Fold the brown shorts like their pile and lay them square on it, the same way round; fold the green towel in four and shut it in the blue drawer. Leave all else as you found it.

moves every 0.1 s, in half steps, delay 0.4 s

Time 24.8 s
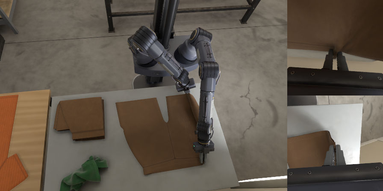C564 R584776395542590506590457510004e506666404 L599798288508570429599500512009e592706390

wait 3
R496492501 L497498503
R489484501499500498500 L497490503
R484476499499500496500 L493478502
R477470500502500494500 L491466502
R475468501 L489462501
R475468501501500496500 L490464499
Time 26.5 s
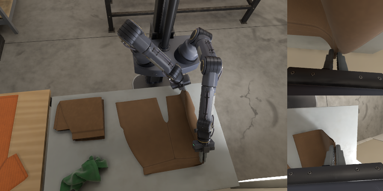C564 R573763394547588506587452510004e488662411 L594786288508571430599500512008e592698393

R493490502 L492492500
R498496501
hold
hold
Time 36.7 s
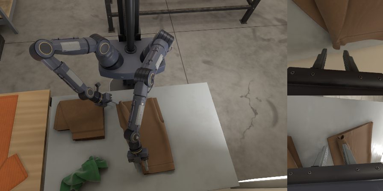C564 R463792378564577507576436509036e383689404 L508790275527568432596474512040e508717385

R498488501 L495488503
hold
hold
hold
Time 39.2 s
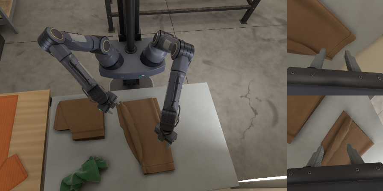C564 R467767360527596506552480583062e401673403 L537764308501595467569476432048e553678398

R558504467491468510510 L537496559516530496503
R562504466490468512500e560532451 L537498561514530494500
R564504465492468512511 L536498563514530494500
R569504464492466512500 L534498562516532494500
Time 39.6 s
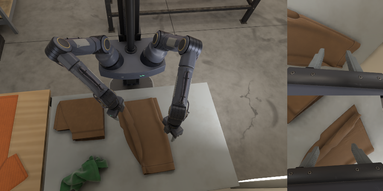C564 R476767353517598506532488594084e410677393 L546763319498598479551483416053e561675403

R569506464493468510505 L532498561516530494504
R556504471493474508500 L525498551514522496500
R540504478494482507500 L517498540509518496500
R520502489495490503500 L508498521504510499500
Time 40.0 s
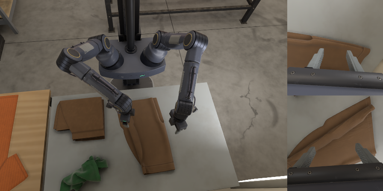C564 R489768345508600504509495599105e423683383 L553763331498599489531491405056e567672409

R507500498
hold
hold
hold
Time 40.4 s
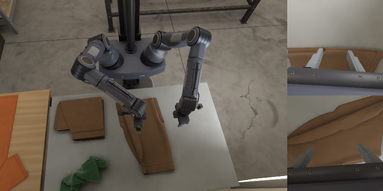C564 R501770339500600501490499599110e437689378 L559763342500600499513499401060e570670413

L499498502
R496498501 L498498501
hold
hold
hold
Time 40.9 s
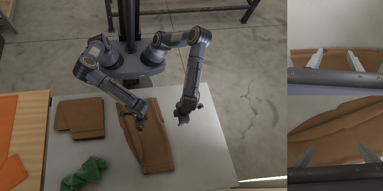C564 R502770338500600500488500599110e438689378 L559763343500600500512500401060e571670413

R503508503500496500500
R507522504500492500500
R513536504500488500500
R515546504500486500500
R513552504500484500500
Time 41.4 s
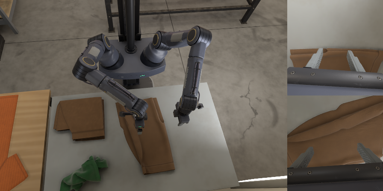C564 R502770338500600500488500599110e437689378 L559763343500600500512500401060e571670413

R510554503500484500500
R508552502500486500500
R504550501498488499500e504536485
R499554502
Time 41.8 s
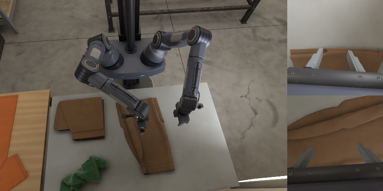C564 R504777338500600500480500598110e440693376 L559763343500600500512500401060e571670413

R496550501
R496542501500500500500
R498530501
R497514503
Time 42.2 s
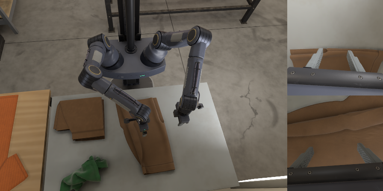C564 R506788339500600500470500595110e442699373 L559763343500600500512500401060e571670413

hold
R499498502
hold
hold
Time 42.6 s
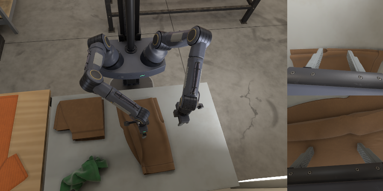C564 R506798338500600500469500595110e443704371 L559763343500600500512500401060e571670413

hold
R492498500
R486498498
R478500496
R474500495
R471498494
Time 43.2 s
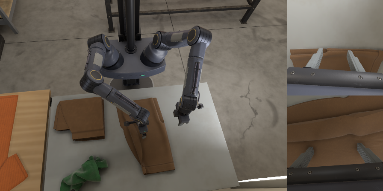C564 R506798338500600500469500595110e443705371 L559763343500600500512500401060e571670413

R471498494
R471498494
R473498494
R476498495
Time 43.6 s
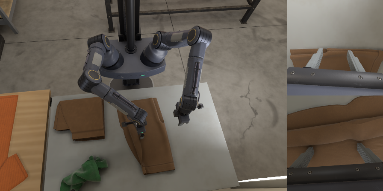C564 R502798337500600500469500595110e440704371 L559763343500600500512500401060e571670413

R482500497
hold
R496498499
hold
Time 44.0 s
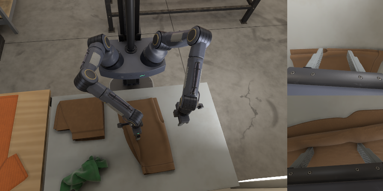C564 R496798336500600500469500595110e436703371 L559763343500600500512500401060e571670413

hold
hold
R498486501
R495472503500500500497
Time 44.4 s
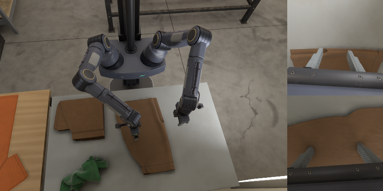C564 R494798335500600500469500595110e435703371 L559763343500600500512500401060e571670413

R493456502
R489448501500502500487
R482444499500506500500e480476513
R475444499500508500476e475476514
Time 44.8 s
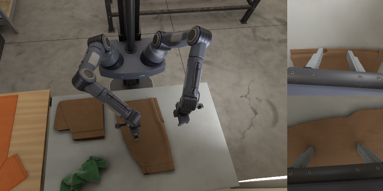C564 R494796335500600500469500595110e434702371 L559763343500600500512500401060e571670413

R470448497500510500500
R466450496500510500489
R461452497500510500500
R457454496500510500495
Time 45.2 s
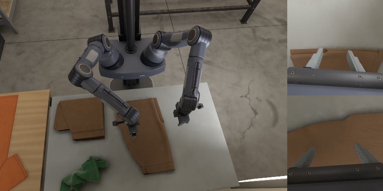C564 R491786335500600500472500596093e431697374 L559763343500600500512500401060e571670413

R462462495500510500500
R471476498
R484488499 L499498502
R494496500500502500500
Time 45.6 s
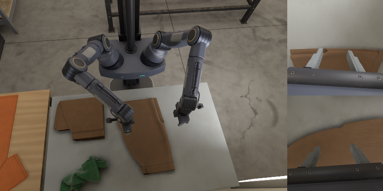C564 R483775333500600499479501598070e425691378 L559763343500600500512500401060e571670413

R499498502
R499498502500500500500
hold
hold
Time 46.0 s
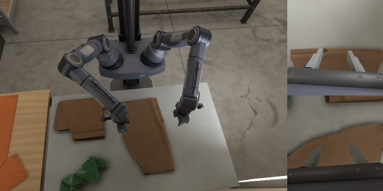C564 R478771333500600500482500598070e421687381 L559763343500600500512500401060e571670413

R503506503 L489504501
R510512503500500500497 L477510502
R514518502 L465520500500498500500
R516522501 L458524500
R516526503 L454530499500498500500
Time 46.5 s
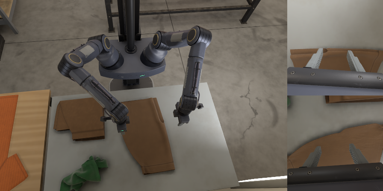C564 R478771333500600500483500599070e421687381 L559763343500600500512500401060e571670413

R513526504 L458530500500498500503
R513528504500502500500 L461532499
R512528501500502500497 L465534500500498500500
R510528501 L466536501
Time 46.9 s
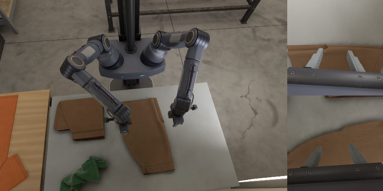C564 R482776333500600500483500598067e424689379 L551767342500600500513500401060e568671410

R508528502 L468536501500498500500
R507528504e503522488 L473536500
R505528504 L475538501498498499500
R504530501 L477538500
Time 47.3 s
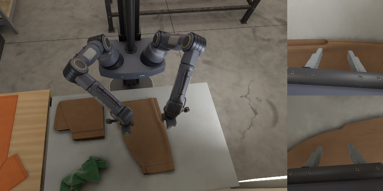C564 R484782333500600500484500599064e426692377 L543775342500600500514500401063e565674406

R504530501 L479540500500498500500
R501532502 L483544501
R499530502 L485544502
R501530502 L491546502
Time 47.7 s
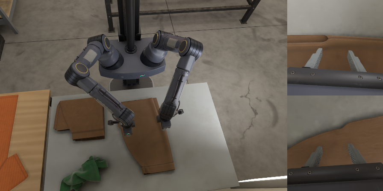C564 R486788333500600500484500599064e427696375 L538783342500600500516500401063e561677401

R499528502 L496544501
R499524502 L499538502
R499516502 L499526502
R499506502 L499514502
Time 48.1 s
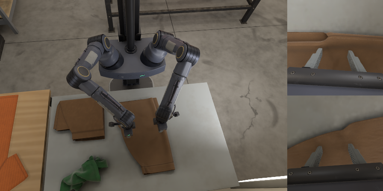C564 R486795333500600500484500599064e429699373 L534793341500600500516500401063e558682397

R499506502 L501508502
hold
hold
R499506502500500500493 L501508502500500500494
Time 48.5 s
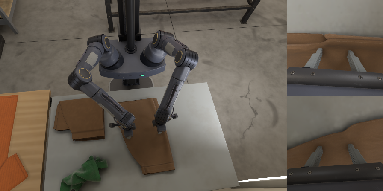C564 R486799333500600500484500599064e430702372 L534799341500600500517500401063e557686393

hold
hold
hold
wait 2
R499506502500500500494 L501508504500500500494
